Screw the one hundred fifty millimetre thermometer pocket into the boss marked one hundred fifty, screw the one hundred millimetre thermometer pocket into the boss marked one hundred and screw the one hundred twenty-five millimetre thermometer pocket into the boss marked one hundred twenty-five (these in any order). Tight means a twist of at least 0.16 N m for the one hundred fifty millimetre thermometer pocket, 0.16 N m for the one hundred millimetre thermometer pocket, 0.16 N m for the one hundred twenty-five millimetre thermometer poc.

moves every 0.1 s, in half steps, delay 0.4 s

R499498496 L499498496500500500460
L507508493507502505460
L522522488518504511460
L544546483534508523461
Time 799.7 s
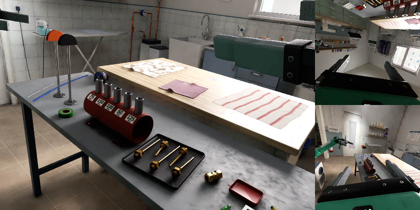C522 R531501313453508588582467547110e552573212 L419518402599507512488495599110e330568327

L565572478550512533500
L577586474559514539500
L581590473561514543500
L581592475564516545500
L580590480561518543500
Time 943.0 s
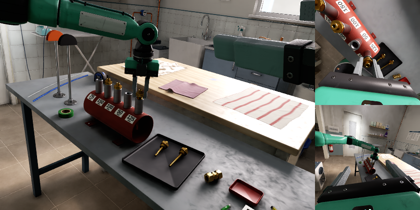C522 R531501313453508588582467547110e552573211 L494576442500600501599500489027e408507408

L499496496500624500500e510502500
L499496496500624500500
L499496496500624500500
L499496496500622500500e510500500
L499496496500622500500
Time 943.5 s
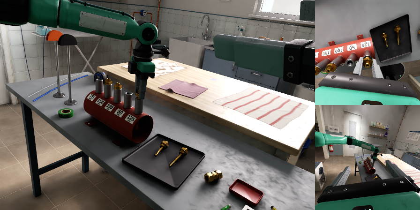C522 R531501313452508588582467547110e552573212 L494576442500600500533500406027e408507408

L499496496500624500500
L499496496500622500500e508500501
L499496496500612500500
L499496496500586500513
L499496496500520500500
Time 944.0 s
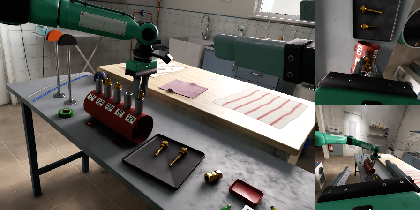C522 R531501313453508588582467547110e552572211 L494576442500600500430500429027e408507408

L497496496500452500500
L497498496500406500500e510498500
L500498498500386500500
L500498498500378500500
L499498496500376500500e510500500
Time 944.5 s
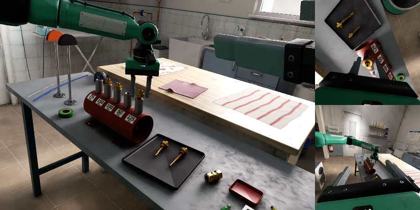C522 R531501313453508588582467547110e552573212 L494576442500600500402500481040e408507408

L500496498500376500500
L500496498502376500500
L497498496500378500500e508502501
L499498496500376500500
L500496498500376500500
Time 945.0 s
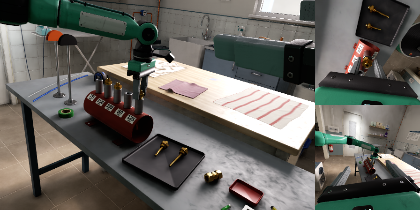C522 R531501313453508588582467547110e552572211 L494576442500600500467500406040e408507408

L500496498500378500500e510500500
L498498498500376500500
L499498496502376500500
L499498496502376500500e504500499
L500496498500378500500
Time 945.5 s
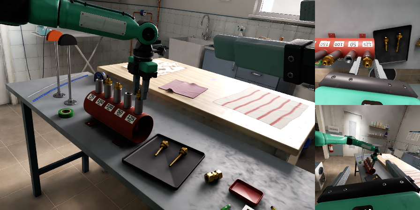C522 R531501313453508588582467547110e552572211 L494576442500600500570500429040e408507408

L500496498500378500500
L499498496500380500500e506498499
L499498496502390500500
L499496496502408500500
L497498496500444500500
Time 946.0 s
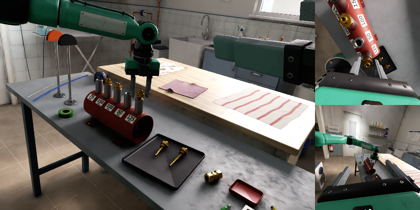C522 R531501313453508588582467547110e552573211 L494576442500600500595500532040e408507408

hold
hold
hold
L500498498500536500461
L500498498500572498500e508498501
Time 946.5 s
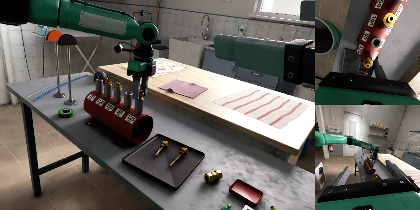C522 R531501313453508588582467547110e552573211 L494576442500600500545500589040e408507408

L500498498500600498500
L500498498500614500500
L500498498500622500500e508502499
L499498496500624500500
L499498496500622500500
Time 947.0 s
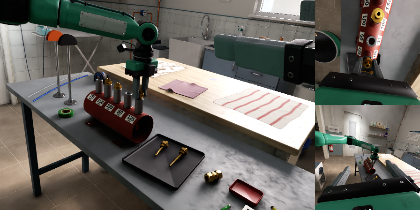C522 R531501313453508588582467547110e552573211 L494576442500600500572500569029e408507408

L499496496500624500500e504500499
L499496496500624500500
L497496496500624500500
L497496496500624500500e504500499
L497496496500622500500
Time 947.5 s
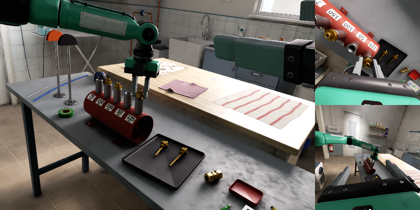C522 R531501313453508588582467547110e551572211 L494576442500600500594500467029e408507408

L498496498500622500500
L498496498500622500500e510498500
L498496498500624500500
L498496498500622500500
L498496498500622500500e510500500
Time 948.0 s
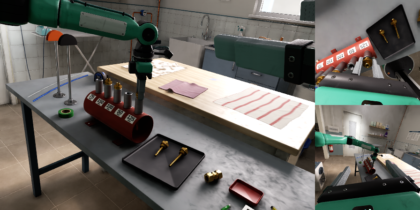C522 R531501313453508588582467547110e552573212 L494576442500600500511500401029e408507408

L498496498500622500500
L498496498500610500500
L498496498500588500510
L498496498500520500500
L498496498502452500500e508494501
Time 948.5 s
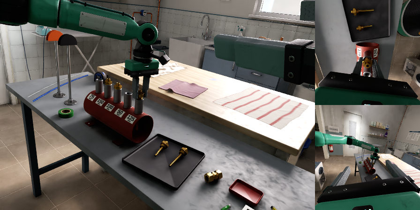C522 R531501313452508588582467547110e552572211 L494576442501600500416500446029e408507408

L500496498502406502500
L502496498500386500500
L501498496500378500500e506502499
L497498496500376500500
L500496498500376500500
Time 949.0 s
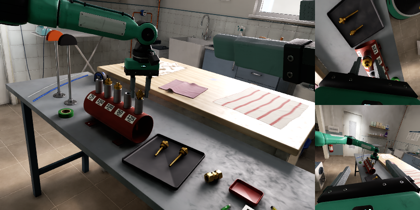C522 R531501313452508588582467547110e552572211 L494576442500600500406501466039e408507408

L500496498500378500500e508500499
L499498496500378500500
L499498496500378500500e510498500
L497500496500376500500
L500496498500376500500
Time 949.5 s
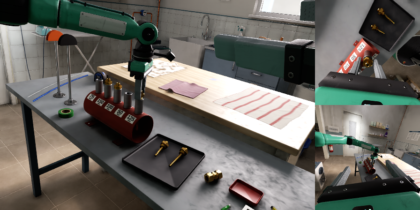C522 R531501313453508588582467547110e552573212 L494576442500600500489500401039e408507408

L500496498500376500500e510498500
L500496498500378500500
L499496496502376500500
L497498496500376500500e504502499
L500498498500378500500
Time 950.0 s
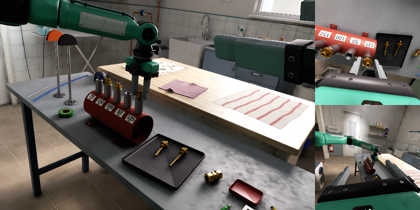C522 R531501313453508588582467547110e552572211 L494576442500600500584500446039e408507408

L500496498500380500500
L499498496500390500500e506500499
L499496496502406500500
L499496496502444500500
hold
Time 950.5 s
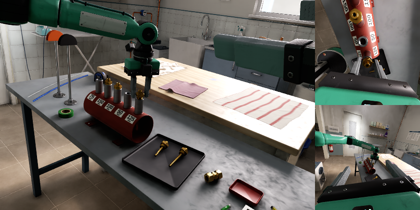C522 R531501313453508588582467547110e552572211 L494576442500600500585500552039e408507408

hold
L500498498500500500500
L498498498500506500461
L498498498500534500500
L498498498500568500500
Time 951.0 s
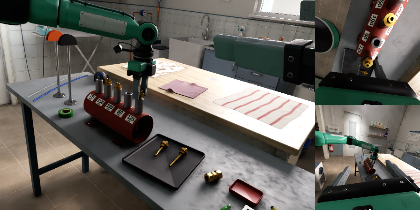C522 R531501313453508588582467547110e551572211 L494576442500600500545500589039e408507408

L498500498500598500500e508498501
L498500498500614500500
L498498498498620500500
L498498498498622500500e508502499
L498498498500624500500
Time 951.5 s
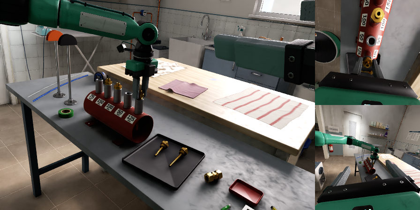C522 R531501313453508588582467547110e551572211 L494576442500600500572500569030e408507408

L498498498500624500500
L498498498500622500500e510500500
L498498498500624500500
L498498498500624500500
L498498498500622500500e504500499
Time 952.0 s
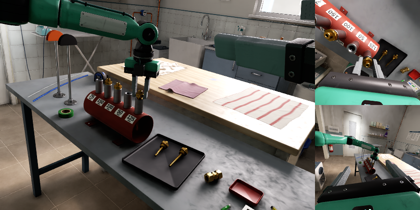C522 R531501313453508588582467547110e552572211 L494576442500600500594500467030e408507408

L498498498500622500500
L498498498498624500500
L498498498498622500500e508500499
L498498498500622500500
L498498498500622500500
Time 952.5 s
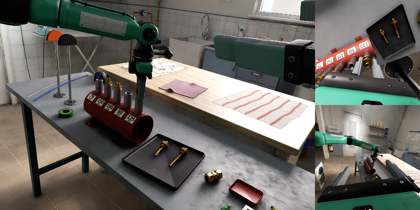C522 R531501313453508588582467547110e552572211 L494576442500600500511500401030e408507408

L498498498500622500500e508500501
L498498498500610500500
L498496498500586500510
L498496498500522500500
L498498498500452500500
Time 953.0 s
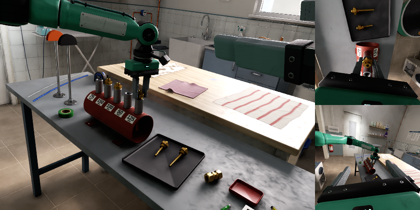C522 R531501313453508588582467547110e551572211 L494576442500600500416500446030e408508408

L500498498500404500500e512498500
L502496498500386500500
L501496496500380500500
L499498496500378500500e504502499
L497498496500376502500
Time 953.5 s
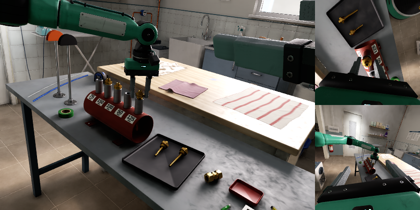C522 R531501313452508588582467547110e552573212 L494577442500600500406500465040e408508408

L500496498500376502500
L500496498502376500500e506500499
L499498496502378500500
L499498496500376500500e506496499
L497500496500376500500
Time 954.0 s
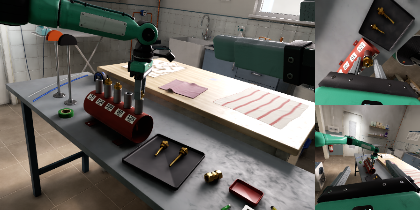C522 R531501313453508588582467547110e552573211 L494576442500600499489499401040e408507408

L500496498500378500500
L500496498500378500500e510500500
L500496498500378500500
L499496496502376500500
L499498496500376502500e508500499
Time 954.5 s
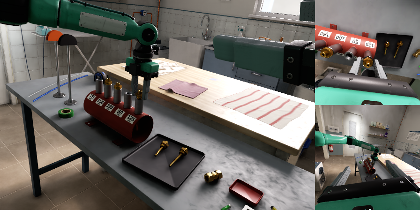C522 R531501313453508588582467547110e552573211 L494576442500600500585500447040e408507408

L500498498500380500500
L500496498502390500500
L497498496502408500500
L497496496500444500500e508498501
hold
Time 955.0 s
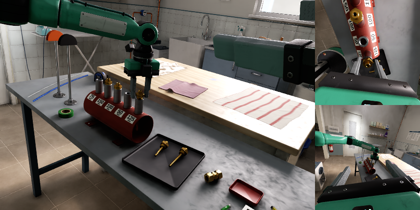C522 R531501313453508588582467547110e552572211 L494576442500600499585501553040e408507408

hold
hold
L499500496500536500461
L499500496500572500500
L501498496500600500500e508500499
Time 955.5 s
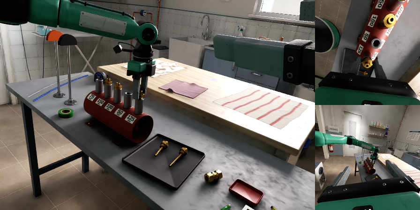C522 R531501313453508588582467547110e552573211 L494576442500600500545500589040e408507408

L499498496500614500500
L499498496500622500500
L499498496500624500500e508502501
L499498496500624500500
L499498496500622500500
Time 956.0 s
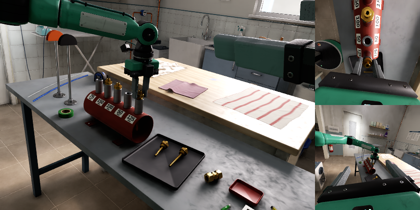C522 R531501313453508588582467547110e552572211 L494576442500600500585500553030e408507408

L497498496498624500500e506500499
L497498496498624500500
L497498496498622500500
L497498496500622500500e506502499
L497498496498622500500
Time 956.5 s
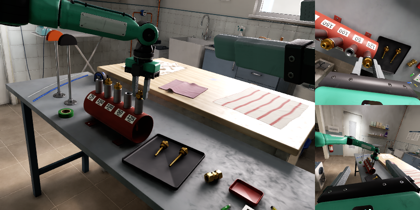C522 R531501313453508588582467547110e552573212 L494577442500600500585500447030e408508408

L497498496498624500500e506498499
L496498499500624500500
L496498499500624500500
L496496499500622500500e508498501
L496496499500620502500
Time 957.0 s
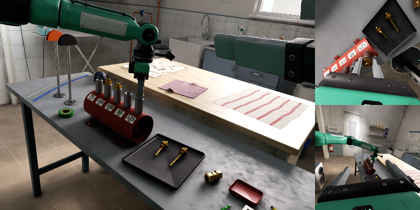C522 R531501313452508588582467547110e551572211 L495577442500600500489500401030e408507408

L498496500500610502500
L498496500500588502510
L498496500500522500509e510498500
L498496500500452500500
L500496498500404500500
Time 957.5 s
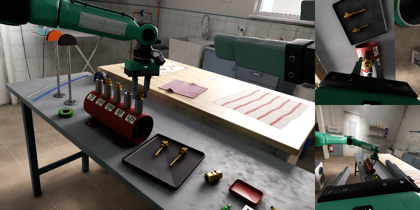C522 R531501313453508588582467547110e552572211 L494577442500600500406500465030e408507408

L499498496500384502500e508500499
L499498496500378502500
L500496498500376500500
L500496498502376500500e506498499
L497498496502378500500
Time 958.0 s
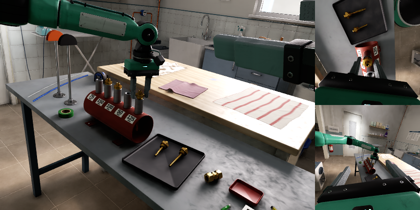C522 R531501313453508588582467547110e552572211 L494577442500600500416500446039e408508408

L499496496500378500500
L499498496500376500500e506502499
L500496498500376500500
L500498498500378500500
L498498498500376500500e510498500
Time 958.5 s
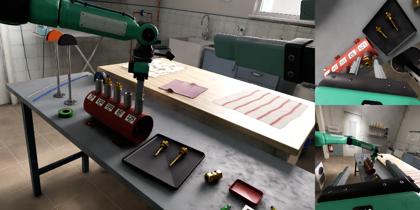C522 R531501313453508588582467547110e552572211 L494577442500600500511500401039e408507408

L499496496502376500500
L499496496502376500500
L499500496500378500500e510502500
L500496498500376500500
L500496498502380500500
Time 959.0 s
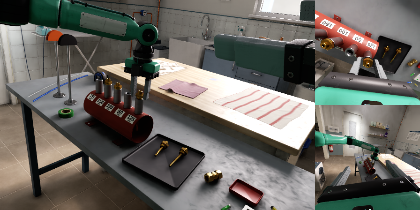C522 R531501313452508588582467547110e552572211 L494577442500600500594500467039e408507408

L497498496502390500500
L499498496500408500500e506498499
L500496498500444500500
hold
hold
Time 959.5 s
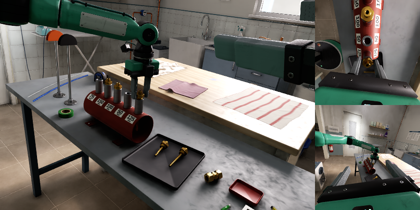C522 R531501313453508588582467547110e552572211 L494577442500600500572500569039e408507408

hold
L497498496500536500461
L497498496500572500500
L498498498500600500500
L498498498500614500500e506500499
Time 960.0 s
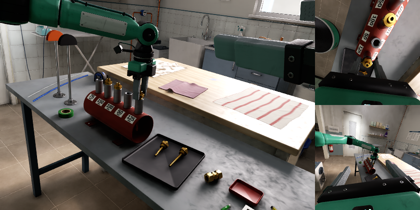C522 R531501313453508588582467547110e552573211 L494577442500600500545500589039e408507408

L498498498500622500500
L497498496500624500500
L497498496500624500500e506500501
L497498496498624500500
L497498496498622500500
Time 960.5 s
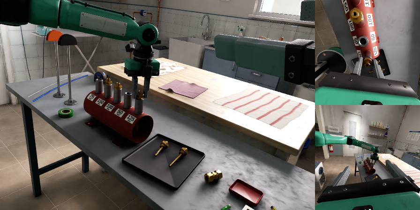C522 R531501313453508588582467547110e552572211 L494577442500600500594500533030e408507408

L497498496500622500500e506500499
L497498496500624500500
L497498496500624500500
L498498498500624500500e508500501
L498496498498622500500
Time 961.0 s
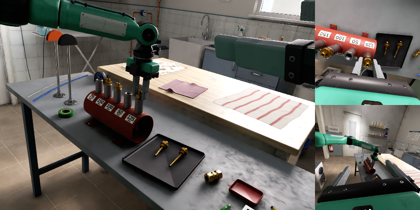C522 R531501313452508588582467547110e552573212 L494577442500600500571500429030e408508408

L496496499500624502500
L496496499500624500500e508500501
L496496499500622500500
L498496498500620500500
L498496498500610500500e510500500
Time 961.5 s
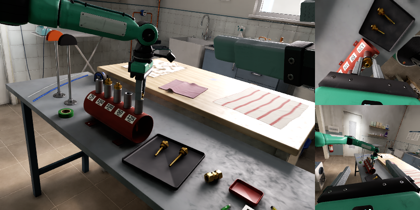C522 R531501313453508588582467547110e552573212 L494577442500600500467500405030e408507408

L498496498500586500510
L498496498500522500509
L498496498500452500500
L500498498500406502500e510498498
L500498498500386502500
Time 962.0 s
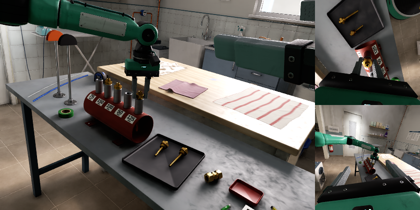C522 R531501313453508588582467547110e552573212 L494577442500600500402500481030e408508408

L501496496502378500500
L499498496502376500500e504502499
L500496498500378500500
L500496498500378500500
L499498496500376500500e506498499
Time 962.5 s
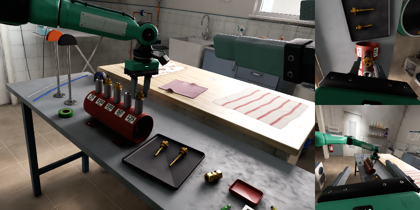C522 R531501313453508588582467547110e552572211 L494577442500600500429500429039e408507408

L499498496502376500500
L500496498502376500500
L497498496500376500500e510502500
L500496498500376500500
L500496498500378500500
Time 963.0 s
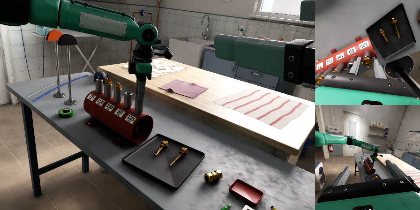C522 R531501313453508588582467547110e552573211 L494577442500600500533500406039e408507408

L499498496500378500500e504500499
L497498496502376500500
L500496498502376500500
L500496498502378500500e506500499
L497498496500390500500
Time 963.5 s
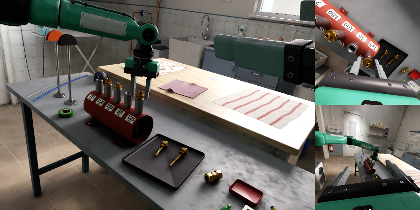C522 R531501313453508588582467547110e551572211 L494577442500600500599500488039e408508408

L499498496500408500500
L499498496500444500500
hold
L500496498
hold
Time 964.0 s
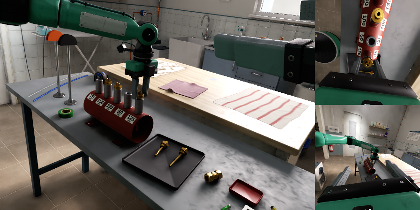C522 R531501313453508588582467547110e552573211 L494576442500600500559500581039e408507408

L500498498502506500461
L500498498500534498500e504496499
L500498498500568498500
L500496498500598500500
L500496498500614500500e506500499
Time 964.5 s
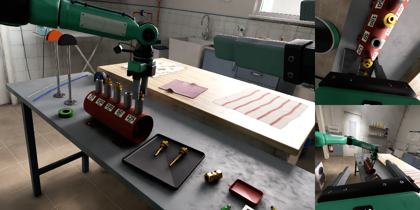C522 R531501313453508588582467547110e552573211 L494577442500600500546500589039e408508408

L500496498500622500500
L500496498500624500500
L500496498500624500500e508500499
L498496498502622500500
L498496498502622500500
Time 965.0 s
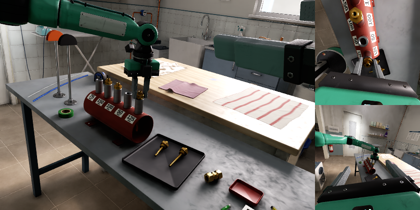C522 R531501313453508588582467547110e552573211 L494577442501600500594500533030e408507408

L498496498500624500500e508500501
L498496498500622500500
L498496498500622500500
L498496498500622500500e506500499
L498496498500624500500
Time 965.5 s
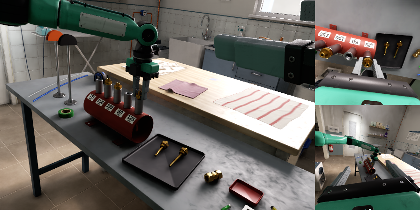C522 R531501313453508588582467547110e552572211 L494577442501600500571500429030e408508408

L498496498500624500500
L498496498500624500500e506498499
L498494498500622500500
L498494498500620500500
L498494500502610500500
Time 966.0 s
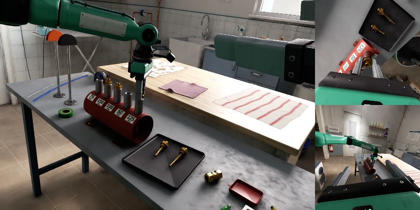C522 R531501313452508588582467547110e552573211 L494577442500600500467500406030e408507408

L498494500502588500510e508496501
L498494500502522500500
L500496498500452500500
L499498496500406500500
L499498496500384500500e506500499
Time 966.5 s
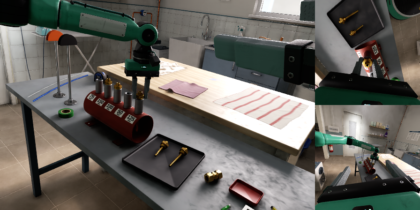C522 R531501313452508588582467547110e552573211 L494577442500600500402500481030e408508408

L499498496500378500500
L499496496500378500500
L499498496500376500500e510500500
L500498498500376500500
L500498498500376500500
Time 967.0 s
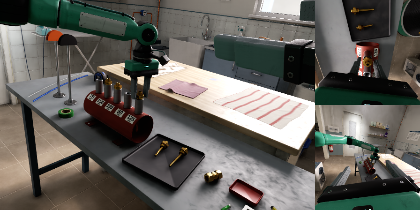C522 R531501313453508588582467547110e552573211 L494577442500600500430500429040e408507408

L500498498500376500500e506500499
L500496498500378500500
L499496496500378500500
L497498496500376500500e504500499
L497498496500378500500
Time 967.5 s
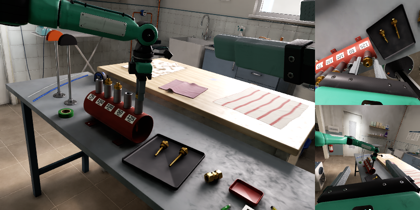C522 R531501313453508588582467547110e552572211 L494577442500600500533500406040e408508408

L500496498500378500500
L500498498500376500500e506500499
L500496498502376500500
L499496496502380500500
L499498496500390500500
